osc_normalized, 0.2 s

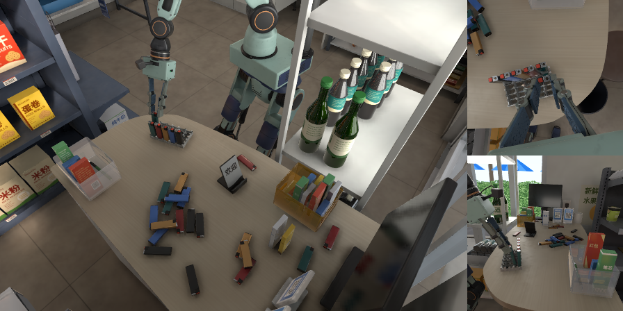R 515 -37 101, 41 20 -89, 42 -91 -1, 22. Base. Camera 874 769 866, -43 -47 -77, -74 67 0

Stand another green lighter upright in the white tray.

[-0.002, -0.001, -0.020, 0.000, 0.000, 0.000, 0.80, 0.000, 0.000, 0.000]
